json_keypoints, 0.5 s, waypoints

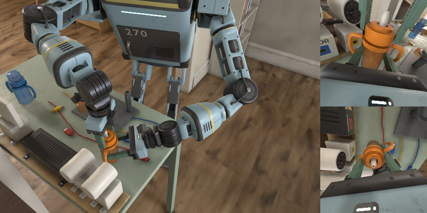R 570 -16 121, -1 0 -100, -100 0 1, 59. L 568 -13 56, 35 -91 -22, -93 -36 0, 58. Base. Camera 1013 259 739, -70 -16 -70, -23 97 1
{"right": {"points": [571.0, -16.7, 240.7, 609.4, -16.2, 120.2, 530.0, -16.2, 121.1]}, "left": {"points": [525.8, 96.6, 82.1, 531.4, -26.7, 56.0, 604.1, 1.3, 55.6]}, "base": [0.0, 0.0, 0.000]}

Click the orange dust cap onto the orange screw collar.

{"right": {"points": [571.6, -16.7, 253.7, 615.4, -17.0, 133.3, 525.8, -15.4, 134.1]}, "left": {"points": [524.4, 96.5, 81.4, 534.2, -25.8, 55.7, 602.0, 1.4, 55.5]}, "base": [-0.2, -0.1, 0.000]}
